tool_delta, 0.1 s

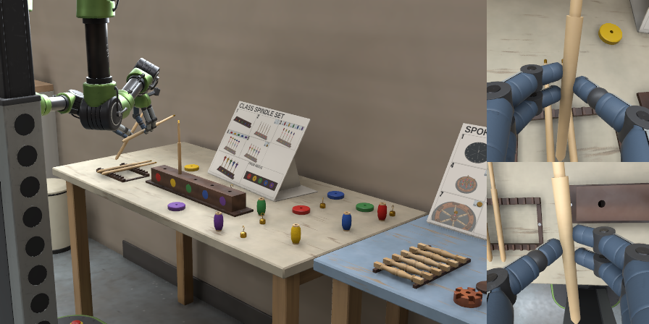R -346 532 2411, 14 97 22, 71 6 -70, 7, tips 0 -13 145, 12 12 147, -12 12 146. L -439 595 2589, 70 61 37, 53 -9 -85, 7, tips 0 12 145, 12 -12 147, -12 -12 147. Base. Camera 740, 0 26 96, 100 0 0

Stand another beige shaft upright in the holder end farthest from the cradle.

R508550458501512498493t500507497i500494497m500493497 L523564515496521502493t500492497i500508497m500508497 B500500500
